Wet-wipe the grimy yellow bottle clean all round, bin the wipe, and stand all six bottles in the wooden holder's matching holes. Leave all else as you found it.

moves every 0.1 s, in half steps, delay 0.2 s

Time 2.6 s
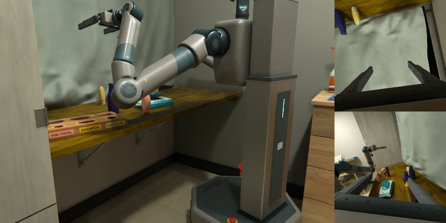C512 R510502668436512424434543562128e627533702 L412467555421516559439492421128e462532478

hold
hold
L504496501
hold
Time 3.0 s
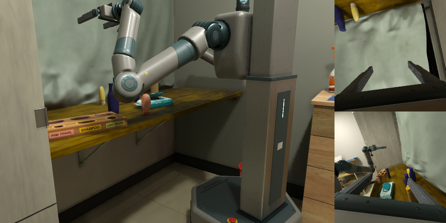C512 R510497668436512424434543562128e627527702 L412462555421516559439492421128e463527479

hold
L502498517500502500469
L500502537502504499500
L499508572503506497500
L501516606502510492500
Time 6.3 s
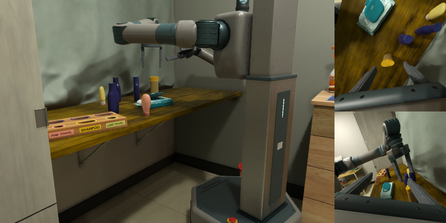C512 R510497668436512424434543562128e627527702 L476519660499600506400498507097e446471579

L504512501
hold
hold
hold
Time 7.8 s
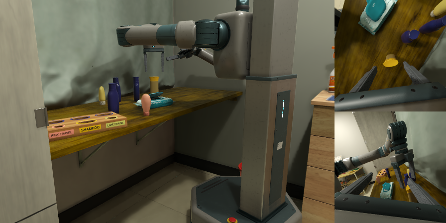C512 R510497668436512424434543562128e627527702 L479525662500600500400500508097e449473584

L497544497500496500500
L497550497
L499550496
L501540498500498500500
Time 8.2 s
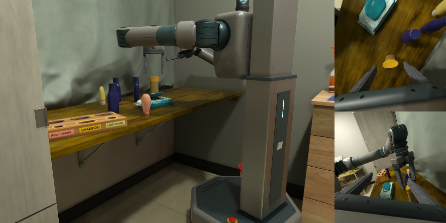C512 R510497668436512424434543562128e627527702 L478529662500600500400500507097e448475584

L501528496
L502516499
hold
hold
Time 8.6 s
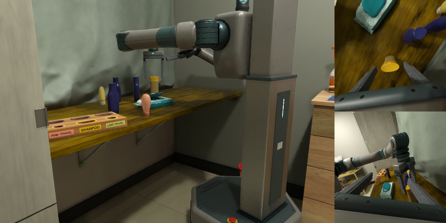C512 R510497668436512424434543562128e627527702 L478536662500600500400500506097e448479583

L501498498500500500460
L501498498500500500460
L501498498500500500460
L501498498500500500484
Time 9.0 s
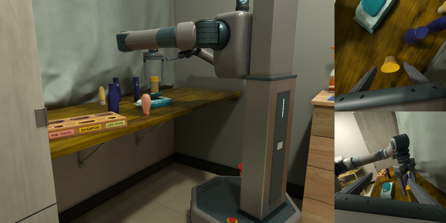C512 R510497668436512424434543562128e627527702 L478537662500600500400500506097e448480583

hold
hold
hold
hold
hold
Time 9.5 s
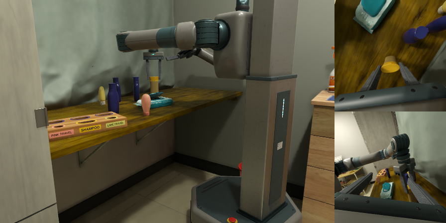C512 R510497668436512424434543562128e627527702 L478537662500600500400500506063e448480583

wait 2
L499494496504510501500
L498488491506522502500
L495478486510544503500
L493470480512562503500
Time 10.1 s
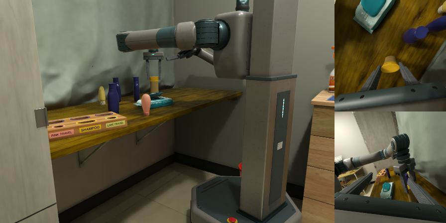C512 R510497668436512424434543562128e627527702 L478537662500600500400500507062e448480583

L492462475515580506500
L491456473518592509500
L491452471520600512500
L490450468519604515500
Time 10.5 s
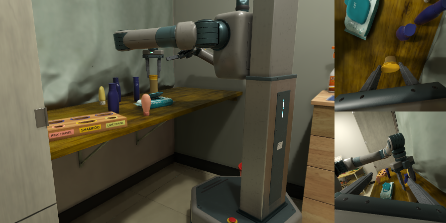C512 R510497668436512424434543562128e627527702 L477533660499600506407497536062e445478578

L490450468518604519500
L491450471517604521500
L491450473516602525500
L491448473517602527500
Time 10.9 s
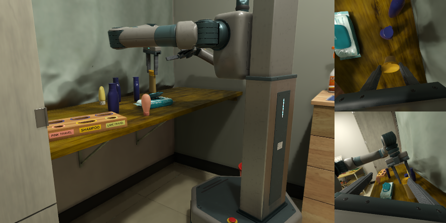C512 R510497668436512424434543562128e627527702 L475526655498598518441484579062e441476567

L491448473518602532500e484478438
L491448471518600534500e484482436
L491448471517600538500
L491446473516598540500
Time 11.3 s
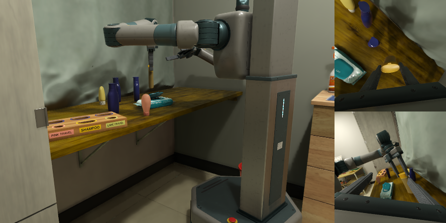C512 R510497668436512424434543562128e627527702 L473518651497595530497470595062e438474557

L491448473515598543500
L491448473517596546500
L491448473516594548500
L491446473518592550500
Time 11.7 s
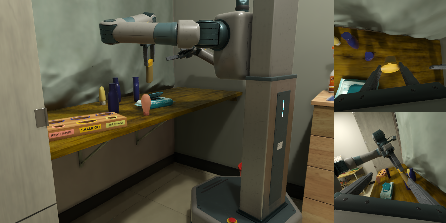C512 R510497668436512424434543562128e627527702 L472510647496591540554468578062e436471547

L493450473516584550500
L494454476514576547500e498492448
L496464482510560538500e498494460
L497474487507544527500e500496471
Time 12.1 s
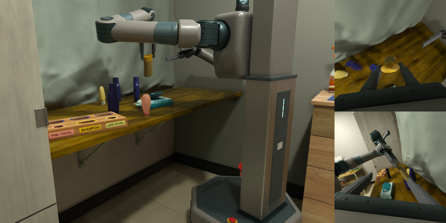C512 R510497668436512424434543562128e627527702 L470502642496586551591483537062e435470537

L500484492504526516500e499498481
hold
hold
hold
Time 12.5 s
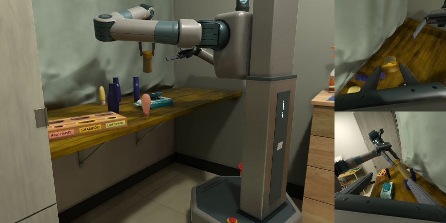C512 R510497668436512424434543562128e627527702 L469497640496583556600499509062e435469531

L502498499502500501500
hold
hold
B498503503
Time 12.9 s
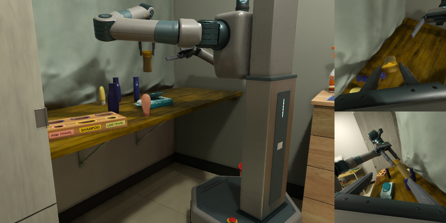C512 R510497668436512424434543562128e627527702 L469497640496582557600500507062e435468530

L502496501 B493513512
B485526524
B477538534
B471545542
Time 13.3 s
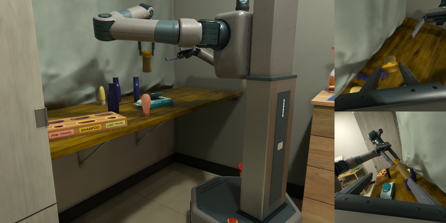C512 R508497666437512423433543561128e624527700 L468497637495583556600500509062e434469526

B469548545
B470547544
B474541539
B481531531
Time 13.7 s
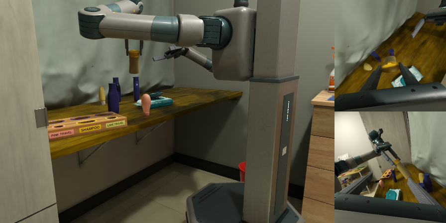C512 R489497631447512416426542553128e601527681 L452497598489582556598500520062e433469485

B489519519
hold
hold
hold
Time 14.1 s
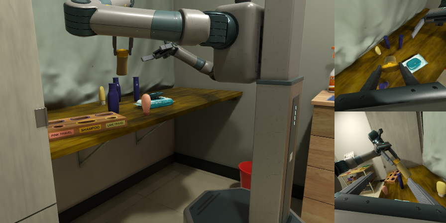C512 R477496604455512412422542546128e584527665 L443496568483582555596499529062e435469455

hold
hold
hold
L502498499
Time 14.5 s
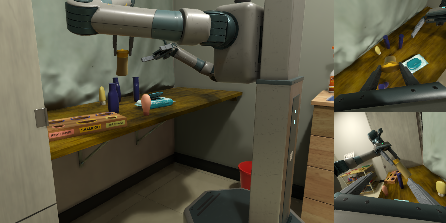C512 R477497607455512412422543546128e584527665 L444497570483582554596500530062e435469455

hold
hold
hold
hold
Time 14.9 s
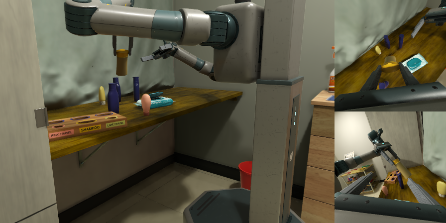C512 R477497605455512412422543546128e584527665 L443497569483582555596500530062e435469454

R495504497506496502460
R485514494515490504460
R468528489529482508460
R455540484541476509468
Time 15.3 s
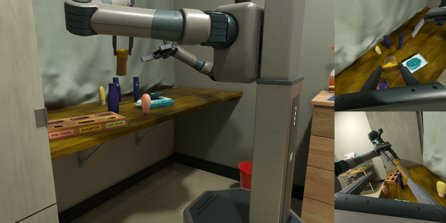C512 R477497605455512412422542546124e583526665 L444497569483582555596500529062e435469455

R443552481553468512500
R440560478560464514500
R442564478566460516500
R448564478568460516500
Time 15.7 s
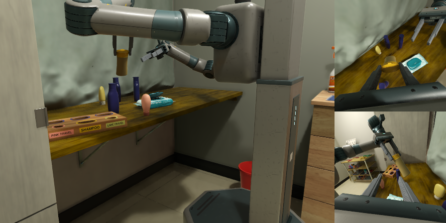C512 R470503603465528411414529543061e571520664 L444497569483582554596500530062e435469455

R458564478568460516500
R470564480568460516500
R483564479568460516500
R496562478568460516500
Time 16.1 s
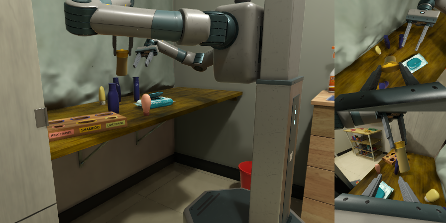C512 R461514600481556420404508528061e553508658 L443497569483582554596500530062e435469455

R509562475568460516500
R523560475568460516500
R538558473568458516500
R551556472568458516500
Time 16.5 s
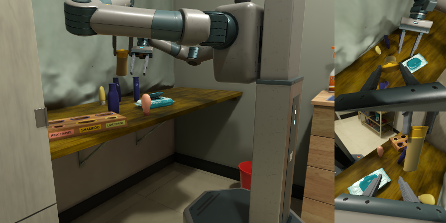C512 R459525596490581443400492506061e543499654 L443497569483582555596500530062e435469455

R567554468566458516500
R577554467566460516500
R588552464566460516500
R597550462566460516500e475454485
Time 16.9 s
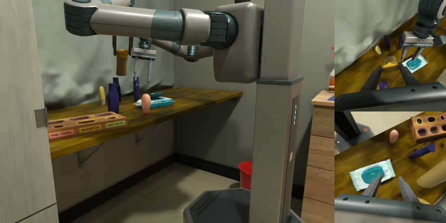C512 R466534591491597475404486478061e540494652 L443497569483582555596500529062e435469455

R602546461564460515500e464430474
R601542463559462512500e451400460 Le500498500
R589534468549468509500e448404449
R570526477538476506500e455430453
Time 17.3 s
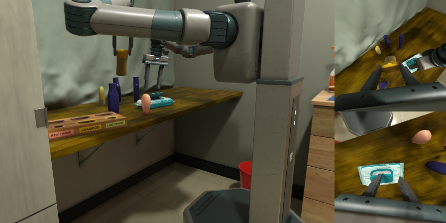C512 R480543585483598510413490452061e536487650 L443497569483582555596500529062e435468455

R545514487524486504500e467454460
R526508495512492501500e483466479
R513502497
hold
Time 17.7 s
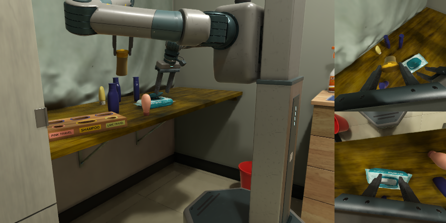C512 R492548581475592530422499438061e528475642 L443497569483582555596500530062e435468455

hold
hold
hold
hold
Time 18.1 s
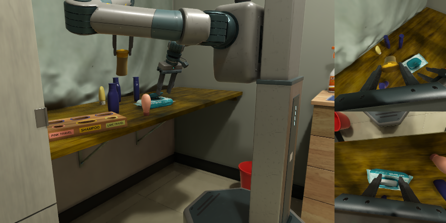C512 R493549580474591532423500437061e527472640 L443497569483582555596500529062e435468455

R504498501
R504496501
hold
R504496499
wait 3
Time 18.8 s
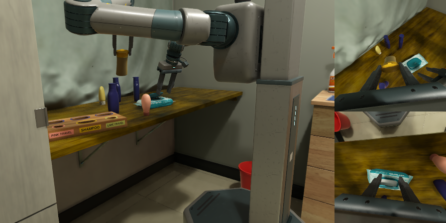C512 R494548580475591532423500437061e527472641 L443497569483582555596500530062e435468454

R501506502500500500460
R499514504500502500460
R496526507500502500460
R493534511499502502480
R491540512499502502500
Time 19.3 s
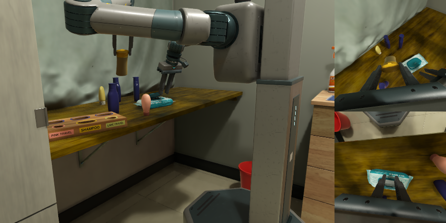C512 R494549580475591532422500437020e527472641 L443497569483582555596500530062e435468454

R490542514
R487534519500502500500
R486522523
R483506524
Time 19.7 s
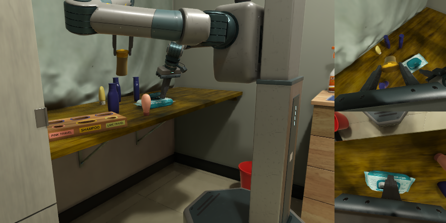C512 R492555582475591532422500438000e528477641 L443497569483582555596500530062e435468454

R486492523
R486476521
R487464519
R486454521
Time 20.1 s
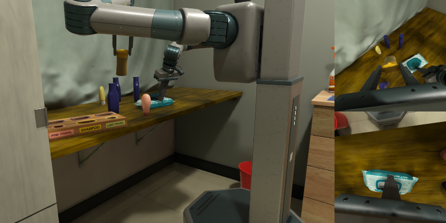C512 R489558586475591532421500438000e530478643 L443497569483582555596500529062e435468454

R483448524
R482448530
R477450533
R473458538
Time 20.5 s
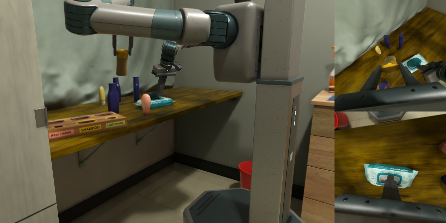C512 R486552589475591532421500438000e532473646 L443497569483582555596500529062e435468454

R470464542
R467474547
R466484549
R469496546498500499500
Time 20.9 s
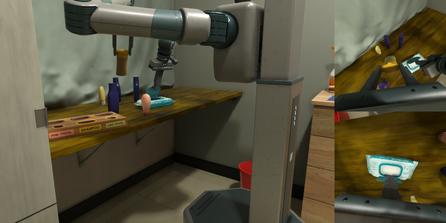C512 R482545595475592532421500438000e535468649 L443497569483582555596500530062e435468454

R476508535495500497540
R498520506484500490540
R521530477472500480533
R536532458467500477500
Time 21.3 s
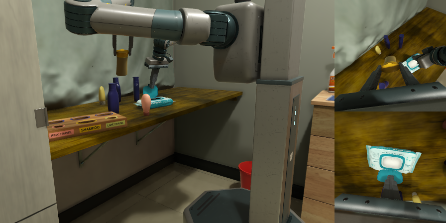C512 R476543602476592531421500438009e538467652 L443497569483582555596500530062e435468454

R540530453467500477500
R531522463476500483500
R518510478486500490500
hold
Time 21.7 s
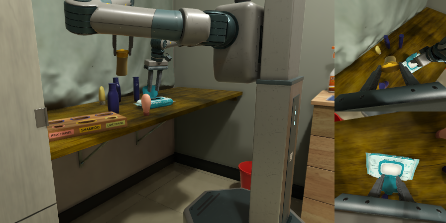C512 R480549597487598516421500438042e540473654 L443497569483582555596500529062e435468454

hold
hold
hold
R504508501500498500500
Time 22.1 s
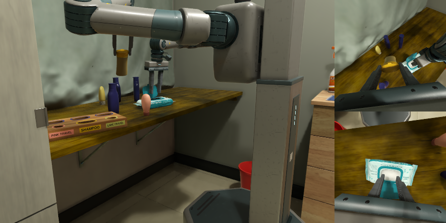C512 R482550595492599510421500438042e540475654 L443497569483582555596500530062e435468454

R504518501500496500500
R504534501500492500500
R504544501502490501500
R504546501
R504540499500494500500
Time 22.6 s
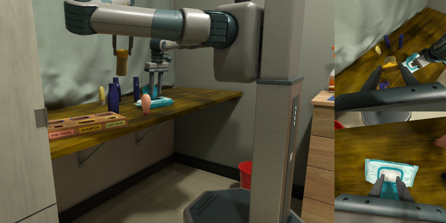C512 R482553595492599510422500437042e540476654 L443497569483582555596500530062e435468454

R504528499500496500500
R504520499
hold
R502504501
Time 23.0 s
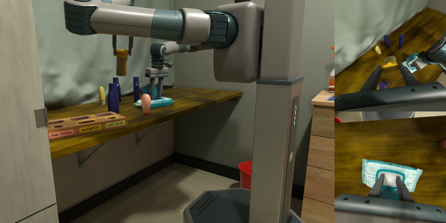C512 R482560595492599510425500434042e540481654 L443497569483582555596500530062e435468454

hold
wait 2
R502500501
R502498501500500500490
R502498501500500500490
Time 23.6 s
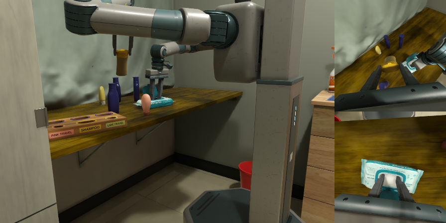C512 R482561595491599510425500434042e540481654 L444497569483582555596500530062e435468454

R502498501500500500490
R504498501500500500490
R504498499500500500490
R504500499500500500490
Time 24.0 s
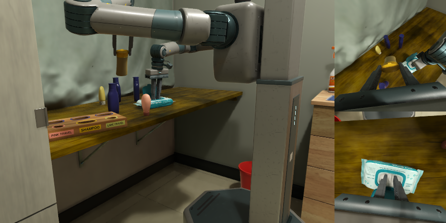C512 R482560595492599510425500433023e540481654 L443497569483582555596500530062e435468454

R502500501499500502494
R502500501499500502494
hold
R502500501500500500500
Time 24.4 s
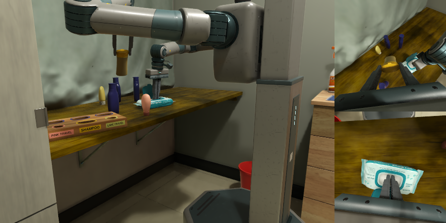C512 R482560595491599510425500433005e540481654 L443497569483582555596500530062e435468454

hold
hold
hold
hold
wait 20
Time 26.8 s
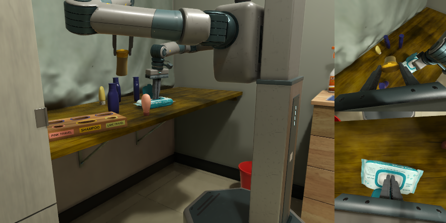C512 R482560595491599510425500433005e540481654 L443497569483582555596500530062e435468454

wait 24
R502498501500500500538
hold
hold
hold
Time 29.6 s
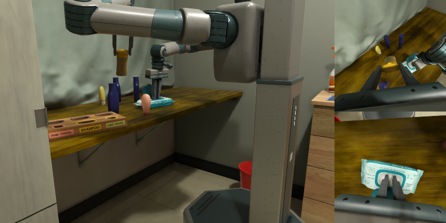C512 R482560595491599510425500433031e540481654 L443497569483582555596500530062e435468454

hold
hold
hold
hold
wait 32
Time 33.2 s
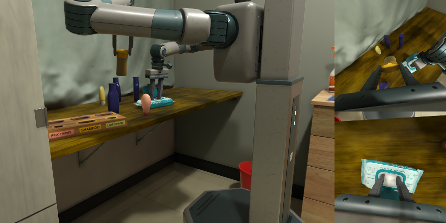C512 R482560595492599510425500433043e540481654 L443497569483582555596500530062e435468454

hold
hold
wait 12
R504498499500500500490
R504498499500500500490
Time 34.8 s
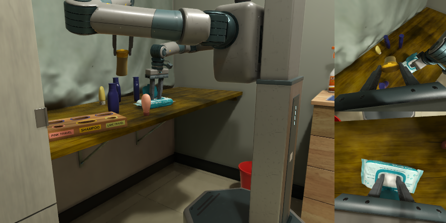C512 R482560595492599510425500433043e540481654 L443497569483582555596500530062e435468454

R502498501500500500490
R502498501500500500490
R502498501499500502490
R502498501499500502490
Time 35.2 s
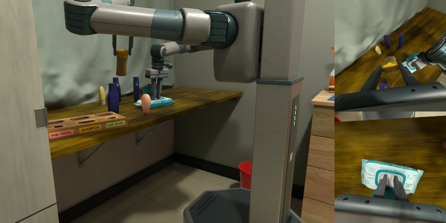C512 R482560595492599510425500433023e540481654 L443497569483582555596500530062e435468454

R502500501500500500493
R502500501500500500494
hold
hold
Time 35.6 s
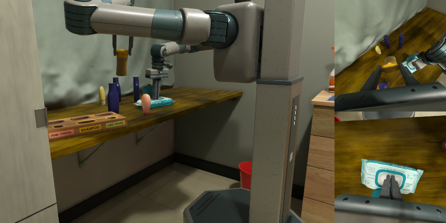C512 R482560595491599510425500433004e540481654 L444497569483582555596500530062e435468454

hold
hold
hold
hold
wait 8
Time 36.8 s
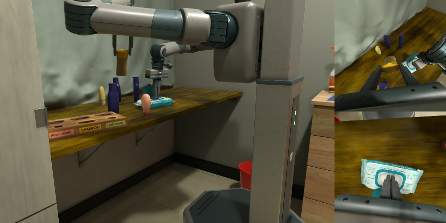C512 R482560595491599510425500433004e540481654 L443497569483582555596500530062e435468454

hold
hold
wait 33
R502498499500500500538
hold
